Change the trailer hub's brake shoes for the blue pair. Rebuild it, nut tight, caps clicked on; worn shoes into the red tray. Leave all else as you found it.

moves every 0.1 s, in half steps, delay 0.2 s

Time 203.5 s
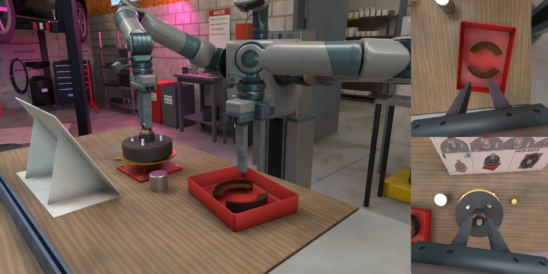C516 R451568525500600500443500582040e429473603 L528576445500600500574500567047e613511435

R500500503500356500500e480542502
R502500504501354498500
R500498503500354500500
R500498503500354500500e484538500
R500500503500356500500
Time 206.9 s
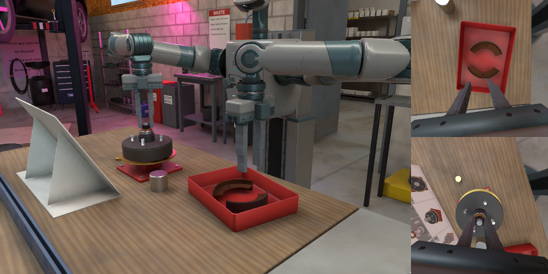C516 R451568525500600500599500513026e418502604 L528576445500600500574500567047e613511435

R502500504500590500500
R502500504500622500500e505482497
R502500504500632500500
R502500504500636500500
R502500504500636500500e506478499
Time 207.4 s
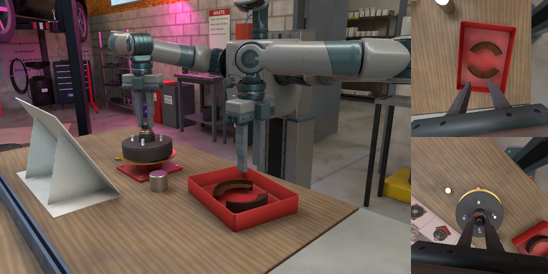C516 R451568525500600500593500462026e418500604 L528576445500600500574500567047e613511435

R502500504500638500500
R502500504500638500500
R502500504500638500500e508476496
R502500504500636500500
R502500504500636500500e510470498
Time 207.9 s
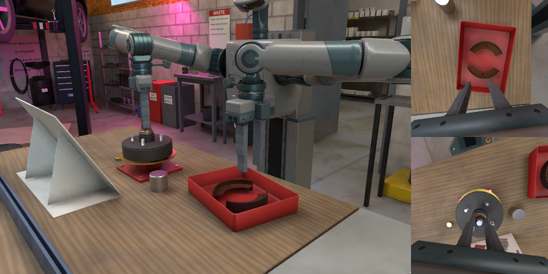C516 R451568525500600500516500401026e419495604 L528576445500600500574500567047e613511435

R502500504500636500500
R502500504500638500500
R500500503500638500500e511474496
R500500503500636500500
R500500503499636502500e515466494
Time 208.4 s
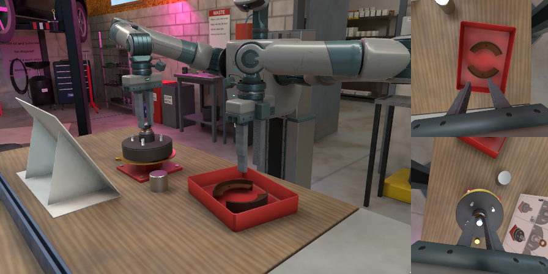C516 R451568525500600500423500436026e421488604 L528576445500600500574500567047e613511435

R500500503499636502500
R500500503500638500500
R500500503500638500500e519464493
R500500503500636500500
R500500503499636502500
